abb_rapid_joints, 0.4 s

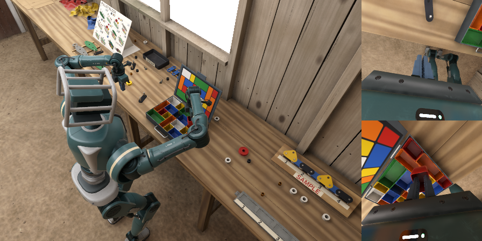R joints 104 23 -105 79 -76 84 -95, 528 -108 130, 0 -2 -100, -52 -85 1, 13. L joints 115 76 -101 124 -78 98 -132, 349 318 178, 0 0 -100, -1 -100 0, 3. Torso joints 381. Base. Camera -172 -774 1274, 43 47 -77, 74 -67 1
T_ROB_R: MoveAbsJ [103.7,23.1,-105.2,79.3,-76.2,83.8,-94.9], vmax, fine, tool0;
T_ROB_R: g_MoveTo 13.3;
T_ROB_L: MoveAbsJ [114.9,76.1,-100.9,124.0,-77.8,97.8,-132.2], vmax, fine, tool0;
T_ROB_L: g_MoveTo 2.9;
Set_torso [380.5];
Set_base [0.0,0.0,0.0];

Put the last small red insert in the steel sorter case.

T_ROB_R: MoveAbsJ [99.2,5.1,-101.4,65.1,-77.7,84.6,-117.8], vmax, fine, tool0;
T_ROB_R: g_MoveTo 16.5;
T_ROB_L: MoveAbsJ [114.9,75.8,-100.9,123.8,-77.8,97.9,-132.0], vmax, fine, tool0;
T_ROB_L: g_MoveTo 6.5;
Set_base [0.1,-0.1,0.0];
